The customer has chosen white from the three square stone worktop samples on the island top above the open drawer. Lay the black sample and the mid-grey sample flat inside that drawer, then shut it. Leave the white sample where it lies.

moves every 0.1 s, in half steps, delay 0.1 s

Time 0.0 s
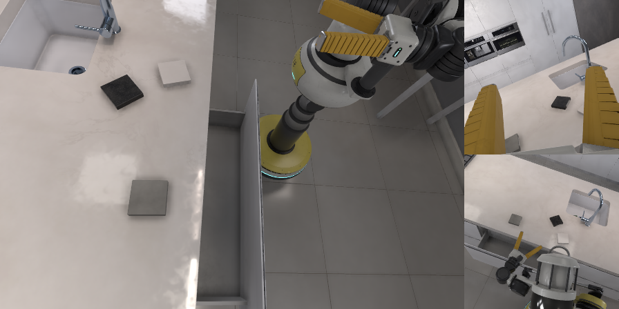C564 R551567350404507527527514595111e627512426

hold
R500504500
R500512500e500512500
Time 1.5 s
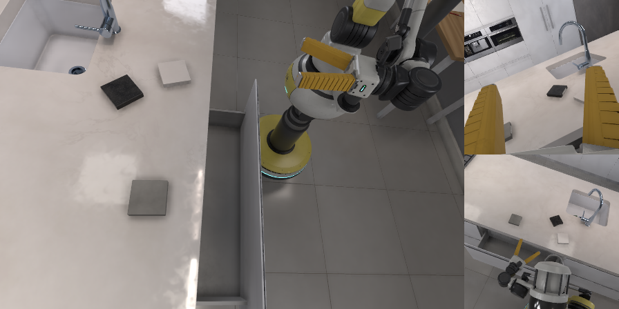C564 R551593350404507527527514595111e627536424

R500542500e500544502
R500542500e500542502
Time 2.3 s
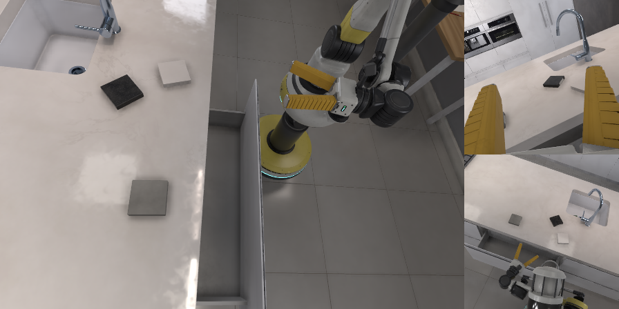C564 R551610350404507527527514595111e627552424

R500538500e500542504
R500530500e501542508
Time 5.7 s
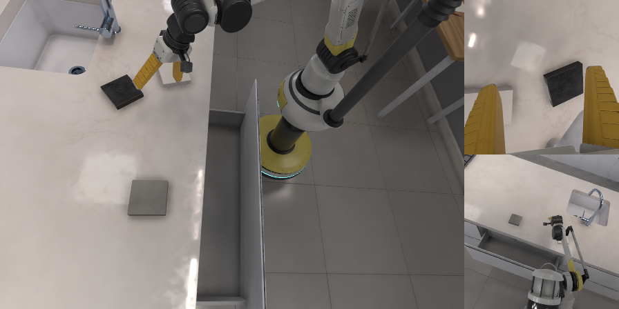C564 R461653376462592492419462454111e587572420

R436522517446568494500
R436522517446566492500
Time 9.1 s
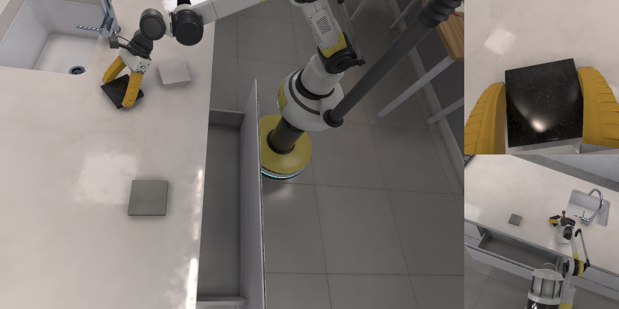C564 R429672379450575458435499576096e564589424

R539448491500498500500
R550464478500490500500
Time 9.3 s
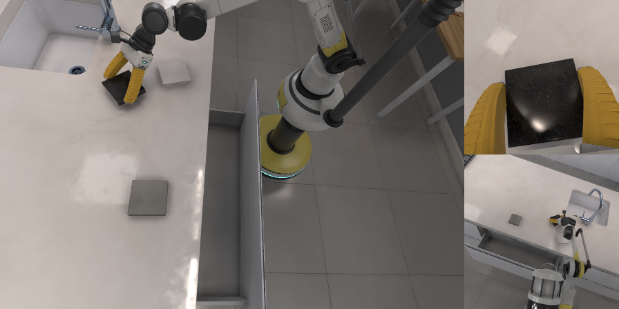C564 R432667378450575457435499576096e568585425

R563480467500480498500
R576492456500472498500
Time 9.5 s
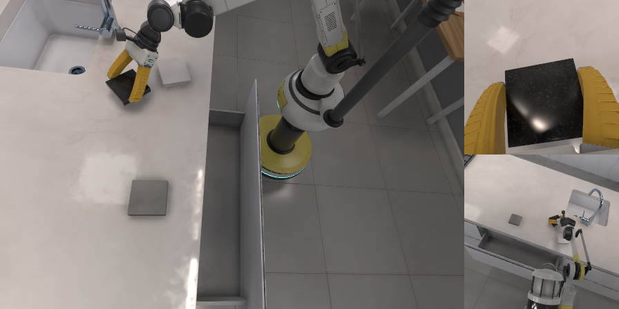C564 R439665375453576454430499571096e572582425

R590494447500470498500
R597496443500470498500
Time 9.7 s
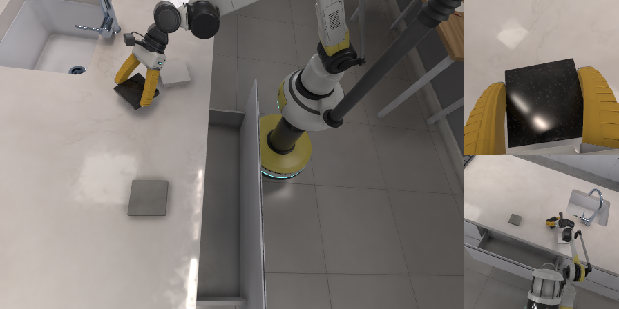C564 R445665371457576451424499565096e573580424

R601496440500470498500
R601498440500470498500
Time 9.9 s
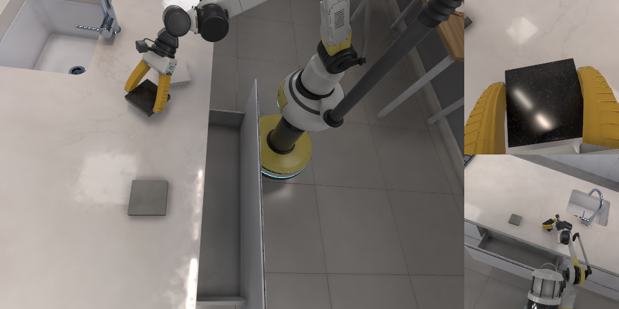C564 R456665364462576447418499557096e578577424

R603496440500470498500
R603496440498468498500
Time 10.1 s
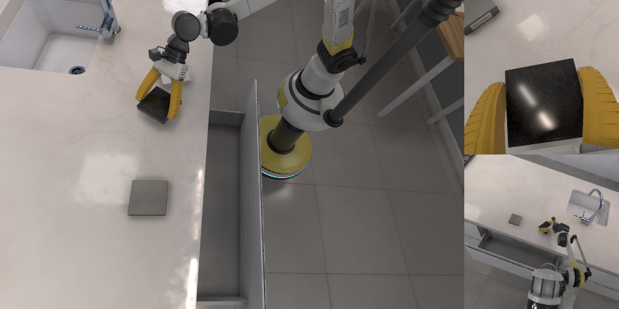C564 R469664356469576442411499546096e585573423

R601498440500468498500
R601498440500468500500
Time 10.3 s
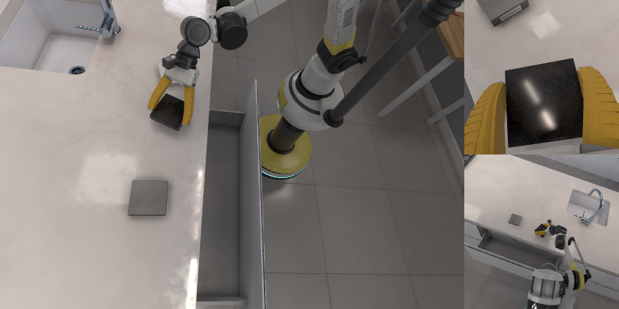C564 R477664351475575439408500538096e587572423

R601496442500470500500
R601496442500470498500
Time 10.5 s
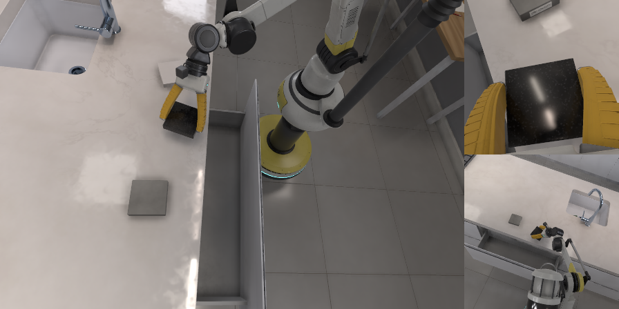C564 R490664343482575437403499526096e593570421

R601496442500468498500
R601496440500468498500
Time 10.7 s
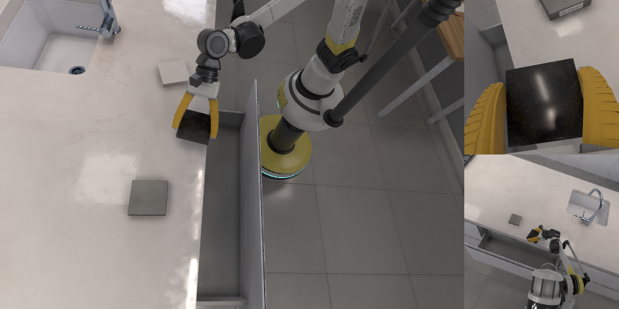C564 R498664339488576436402499518096e594569421

R599496442500470498500
R597496443500472498500
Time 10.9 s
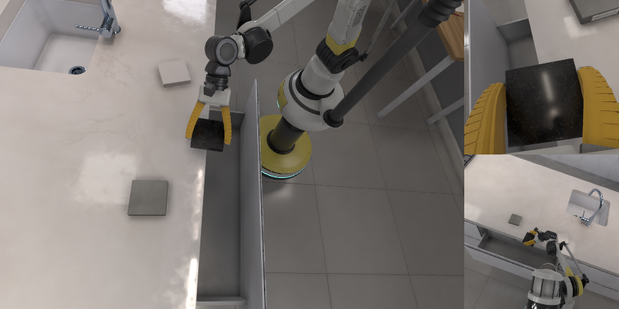C564 R508664332495576435400499507096e597568420

R588496449500474498500
R574496458500476500500
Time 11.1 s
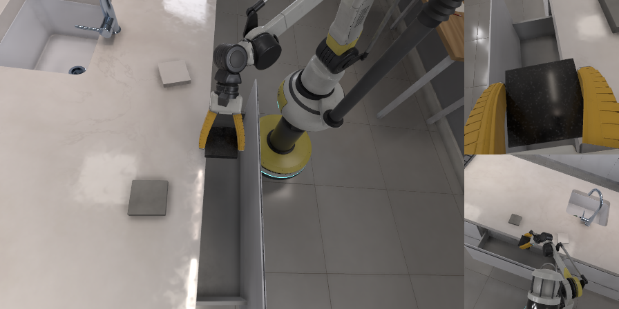C564 R518664326502576435400500497096e600568419

R557498466500482500500
R536498481500488498500
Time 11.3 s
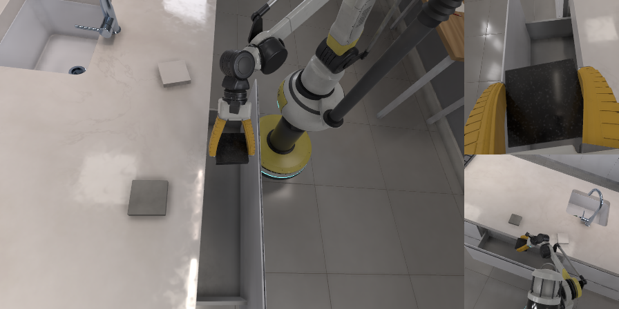C564 R525664322507576435401499489096e602567418

hold
hold
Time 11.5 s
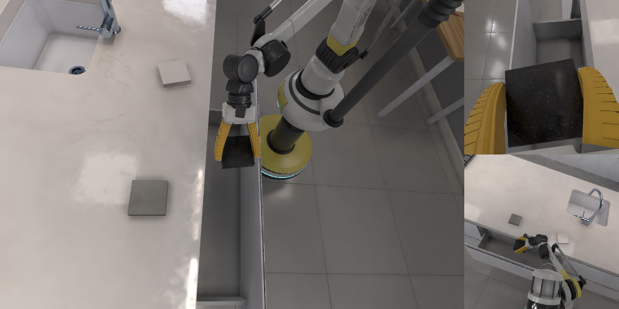C564 R529664320509576435401500486096e602567418

hold
hold
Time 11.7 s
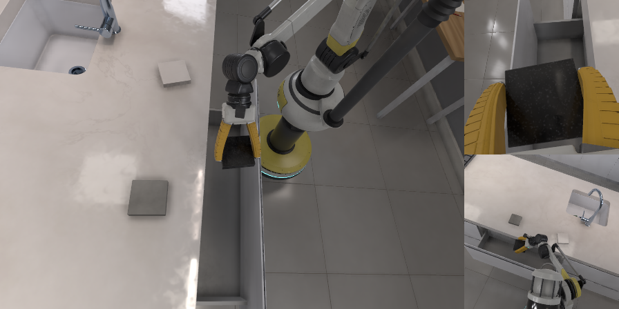C564 R528664320510576435401500485096e602567418

R502512478
R504528454
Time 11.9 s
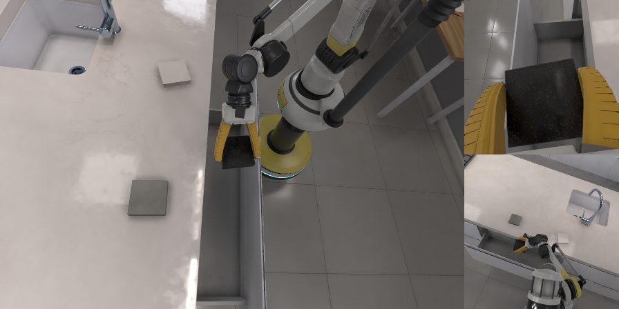C564 R528664320510576435401500486096e602567418

R504546428502500502500
R505554416504500502500
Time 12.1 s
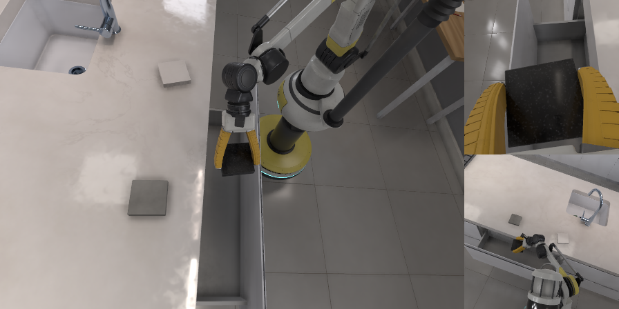C564 R529670311510576436401500485096e597570412

R503558412
R501562408
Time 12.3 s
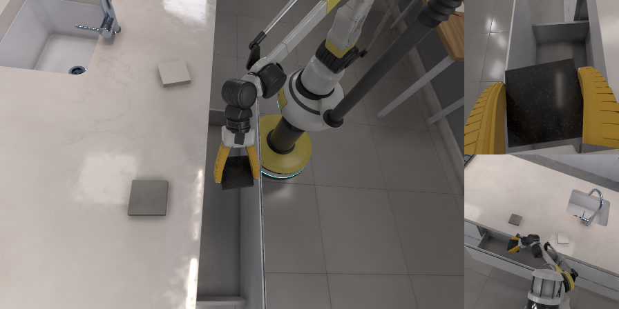C564 R529676302510577437401500485096e593574405

R499564410502500500500
R497562413504502502500
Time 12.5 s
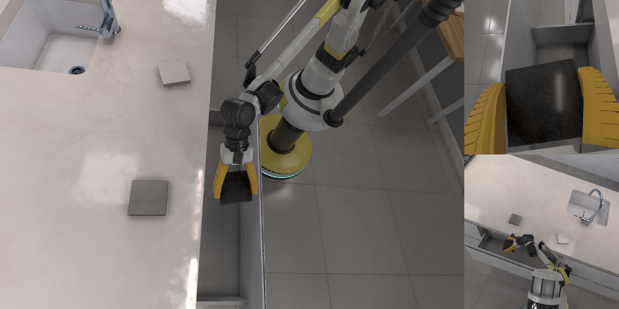C564 R529682294510577437401500485096e591577401

R495566411504502502500
R493568413
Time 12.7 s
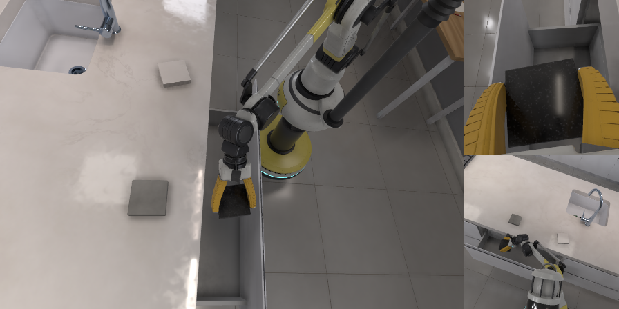C564 R528691282509578438401500486096e586586390

R492570419502500500500
R492576421504500500500
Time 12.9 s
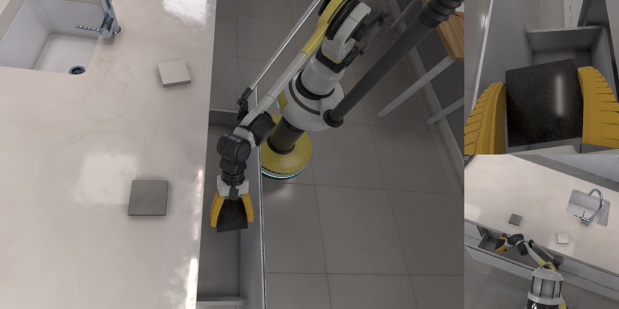C564 R528696276509578438401500486096e584589387

R494582427
R495586435504500502500
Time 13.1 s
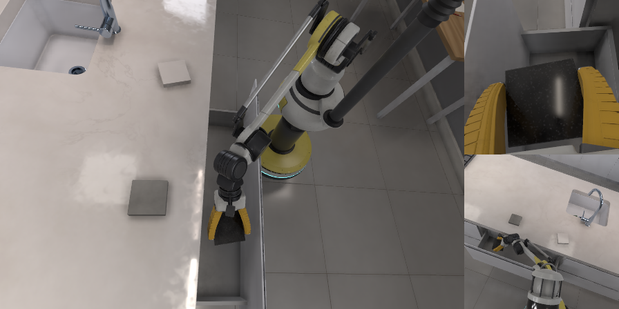C564 R527707266509579440401501485096e580602376

R498594452504500502500
R500600470506500502500
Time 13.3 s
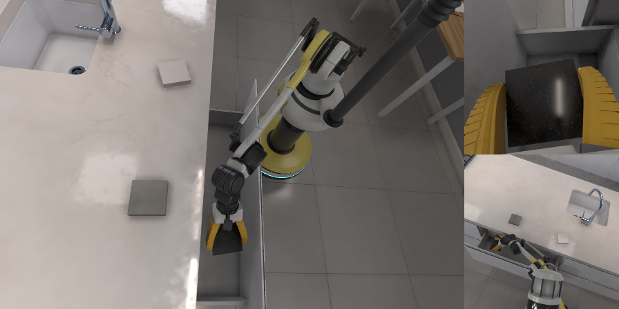C564 R527715261509580440401500485096e578607373

R500600500
R498594524
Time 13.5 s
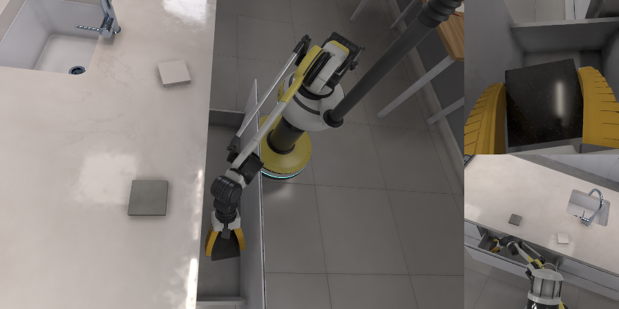C564 R527726258509581442401500485096e577615369

R495576544
R494556552
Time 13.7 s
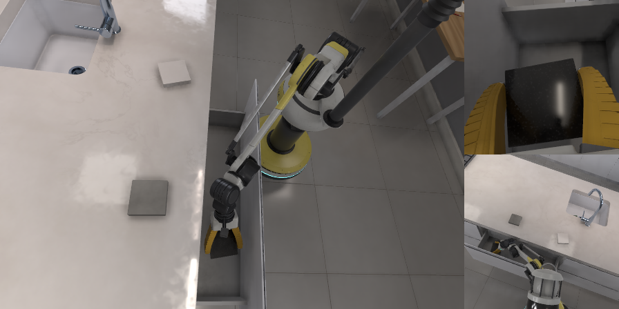C564 R526737263508580441401500485096e574623367

R494544554
R494536556
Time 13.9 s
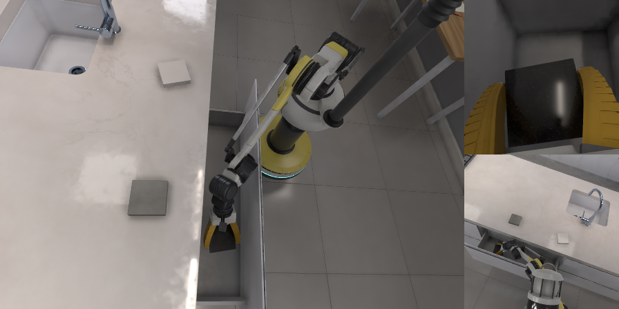C564 R526742267508580441401500486096e573624368

R494532556
R489532561
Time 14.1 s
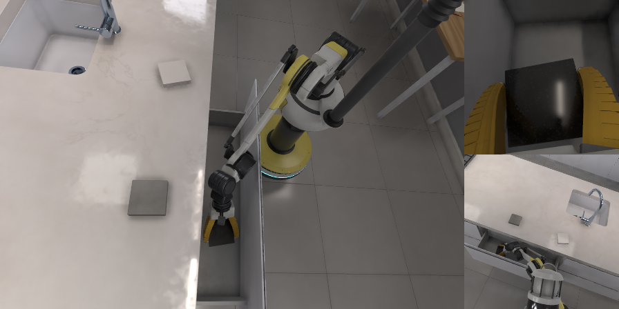C564 R525746273508581441401500485096e571624369

R487534569
R484536581
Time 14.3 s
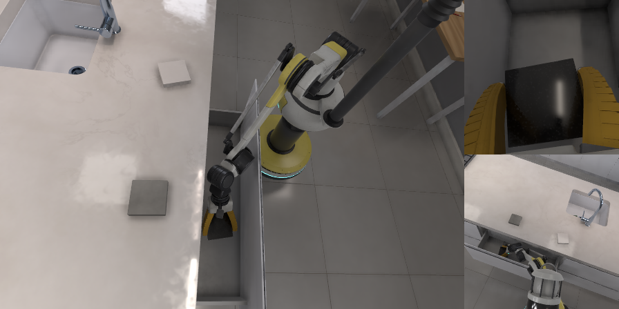C564 R524750281508581441401500486096e568625371

R481538593
R476538596
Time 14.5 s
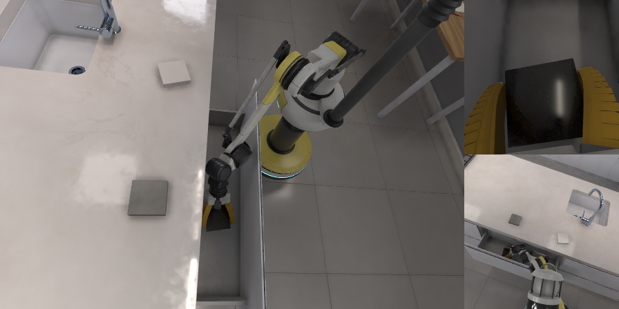C564 R522754288508580441401500486096e566626373

R474538602
R474536602
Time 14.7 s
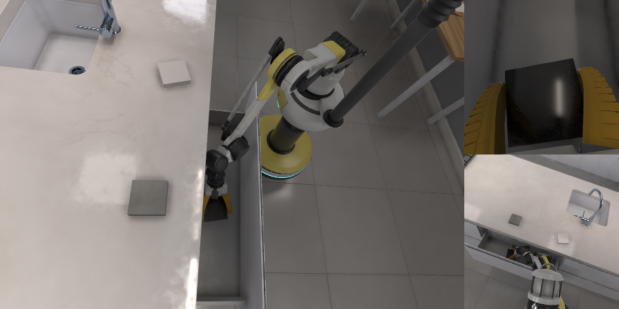C564 R519759301508580441401500485096e560628378

R474536606
R472534604
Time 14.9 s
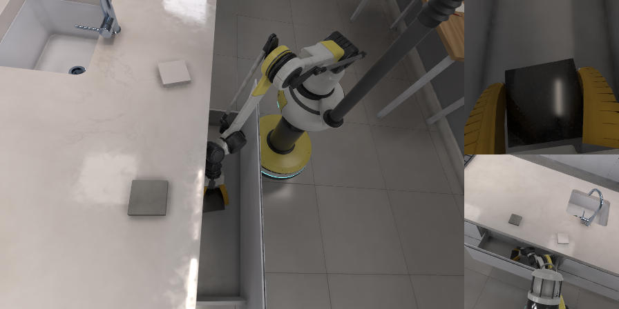C564 R517763312508580441401500486096e556630383

R472534600
R475534592
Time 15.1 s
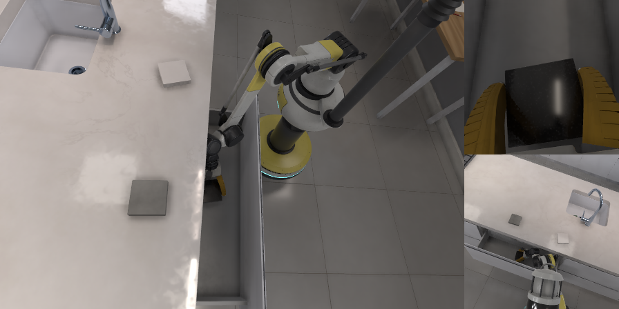C564 R514767323508580441401500485096e552632388

R483532569
R488530545
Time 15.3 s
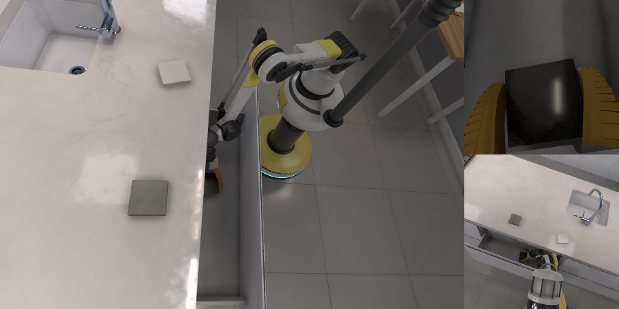C564 R512770330508580441401500485096e550634390

R494526522
R497522508
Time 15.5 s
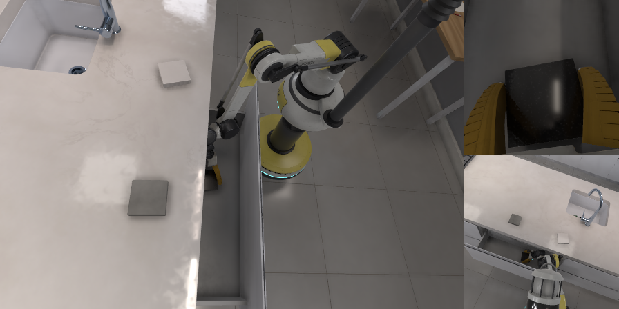C564 R511774334509581442401500485096e547638393

R498518502
R500514500
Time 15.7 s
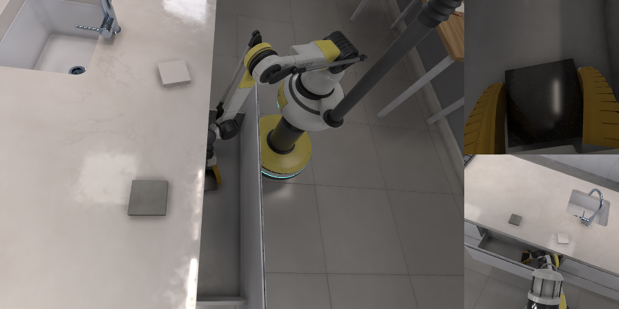C564 R511776334509581442401500485096e547639393

hold
R500502500
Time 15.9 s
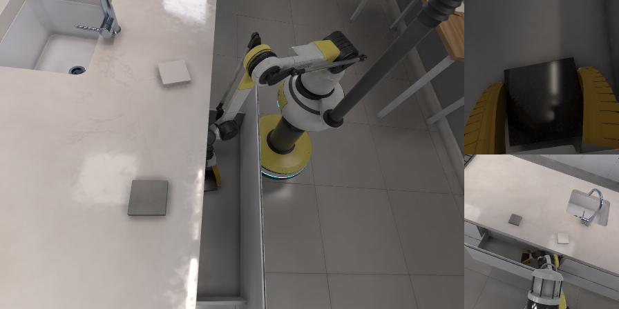C564 R511777334508581442401500485096e547641393

hold
hold
R500498500
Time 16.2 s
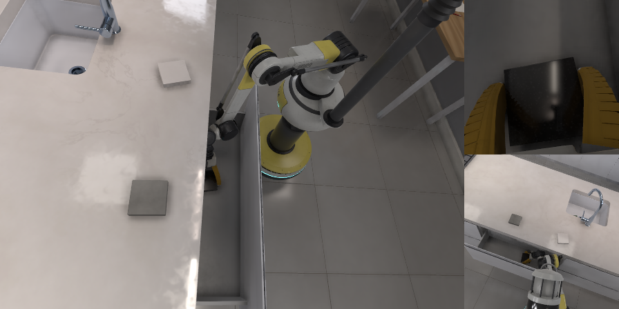C564 R511777334508581442401500485096e547641393

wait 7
R500500500500500500514
hold
hold
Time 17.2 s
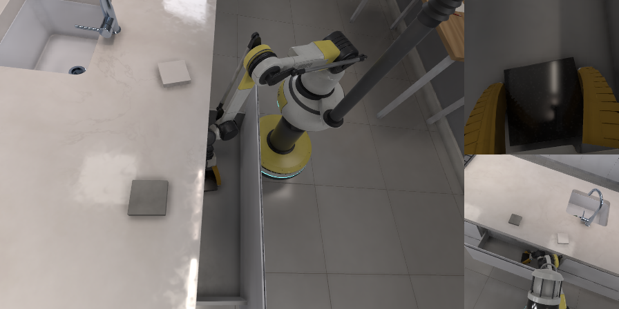C564 R511777334508581442401499485096e547641393

hold
hold
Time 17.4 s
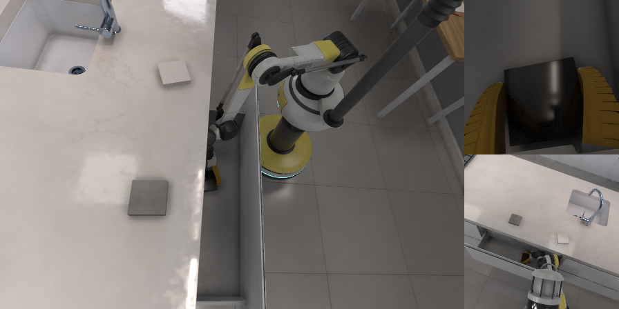C564 R511777334508581442401499485102e547641393

hold
R500496500
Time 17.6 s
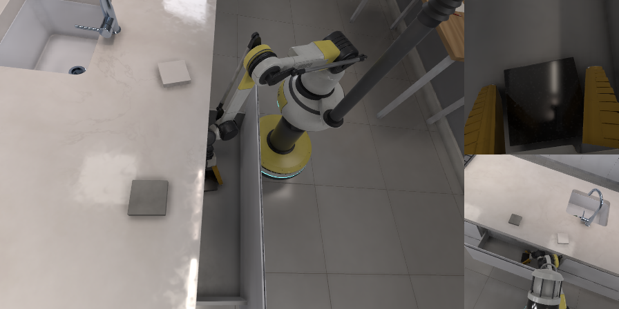C564 R511777334508581442401500485111e547641393

R502478496
R505460484
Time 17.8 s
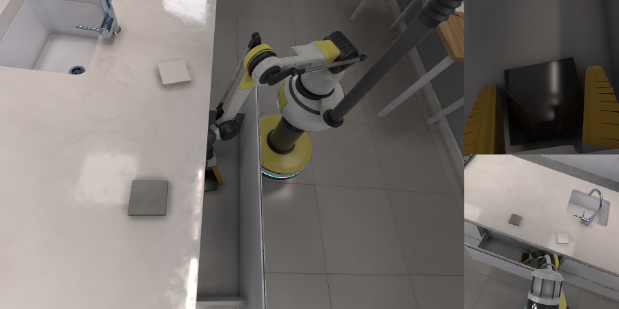C564 R511775333508581442401500485111e547639393

R511456457
R518462429
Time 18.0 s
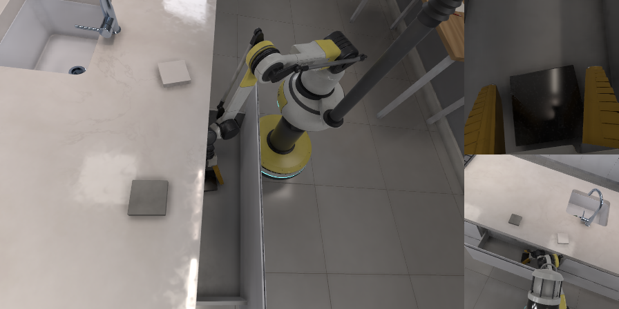C564 R512770330508581442401500485111e549635391

R523464410
R526464404
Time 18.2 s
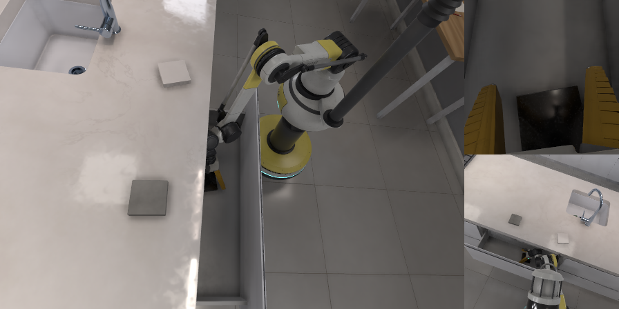C564 R514766320509581442401500485111e553632386

R526462402
R528460398
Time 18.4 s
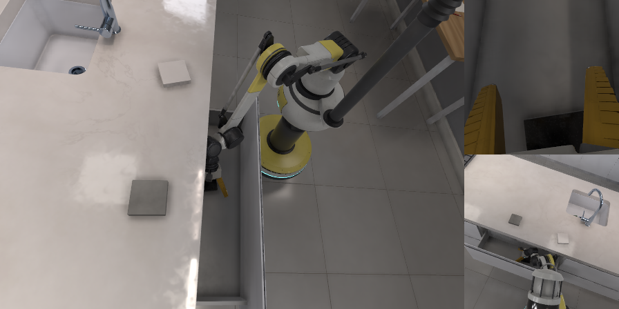C564 R516764313509581443401500485111e555631384

R526462404
R523464408498502500500
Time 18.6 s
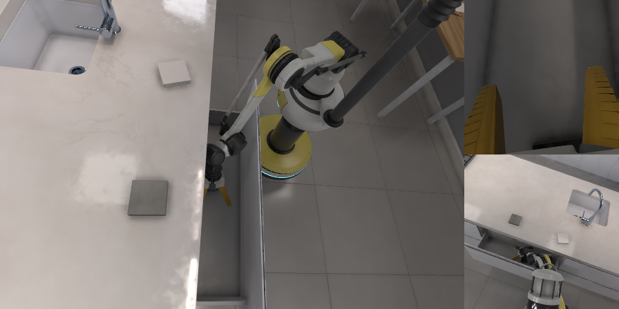C564 R519759302509581443401500485111e559628379

R521464415
R518466425
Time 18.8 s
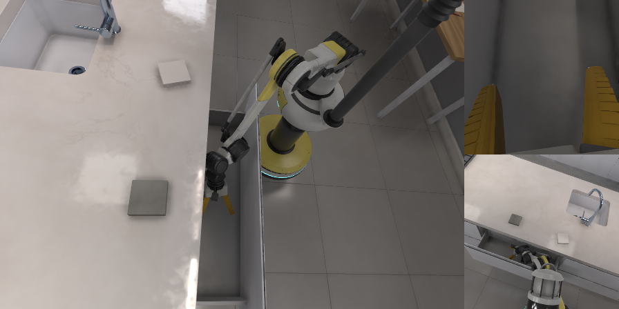C564 R521756292509582443401501486111e563627376

R513468433
R513470439
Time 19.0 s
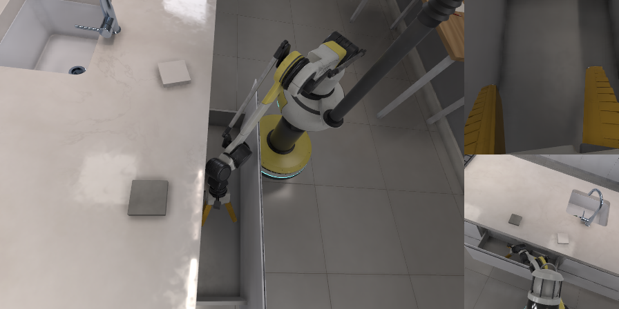C564 R523752285509581443401500486111e566626373

R511470441
R509468441
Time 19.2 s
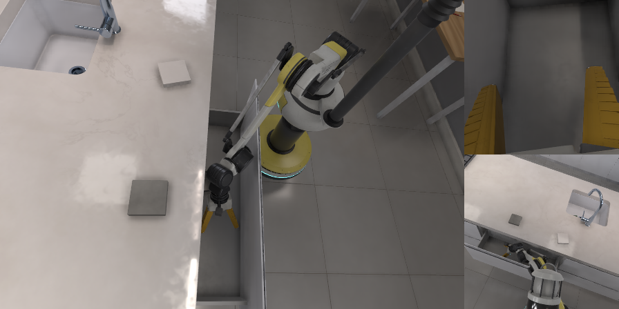C564 R524749278509581443401500486111e568625371

R507466442
R509462441
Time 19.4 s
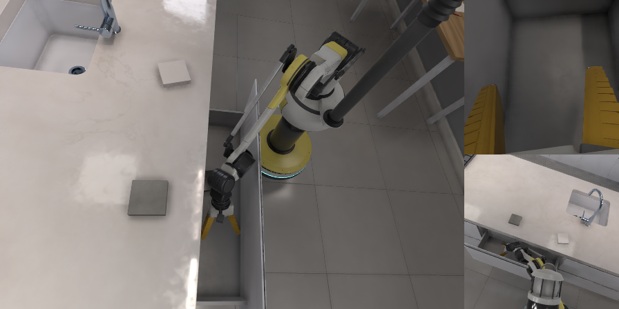C564 R525744271509581443401500486111e571625369

R507452436
R505442432
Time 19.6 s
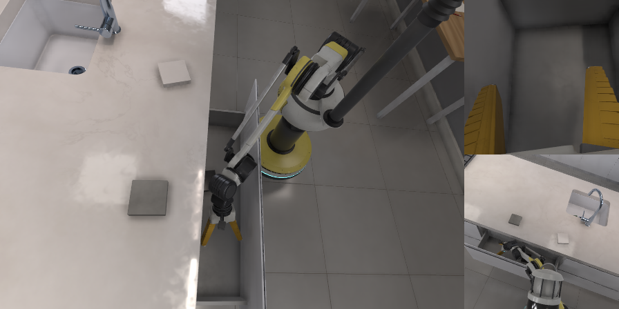C564 R526741266509581442401500486111e572625368

R503428436
R503414442
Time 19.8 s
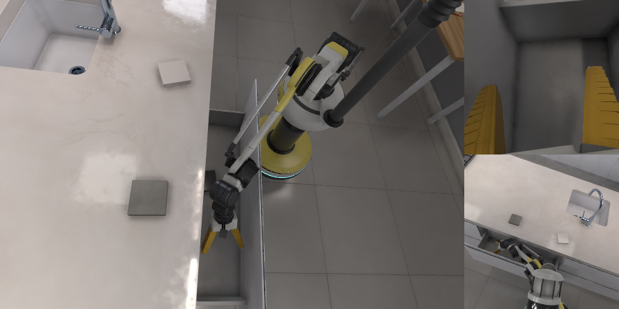C564 R526734259509581443401500486111e574624366

R501400458496500500500
R498394478494500500500
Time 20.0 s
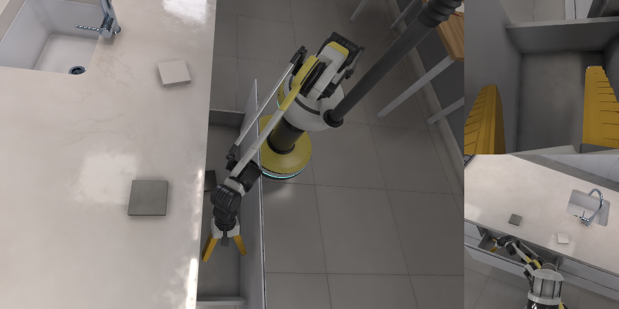C564 R527725253509582443401500486111e576622366

R498390502
R502392520494500500500
